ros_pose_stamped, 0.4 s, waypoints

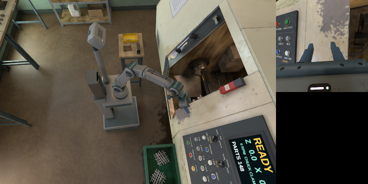R 541 -393 476, 46 -42 -78, 35 90 -28, 46. Base. Camera 128 -704 1545, 7 41 -91, 99 -13 1
pose: {position: {x: 0.5406, y: -0.3927, z: 0.4760}, orientation: {x: 0.130, y: 0.934, z: -0.189, w: 0.274}}
gripper: {position: 0.0458}
base: {forward: 0.0000, left: 0.0000, turn_left: 0.000}

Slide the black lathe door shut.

pose: {position: {x: 0.5627, y: -0.2519, z: 0.5085}, orientation: {x: 0.094, y: 0.963, z: -0.122, w: 0.221}}
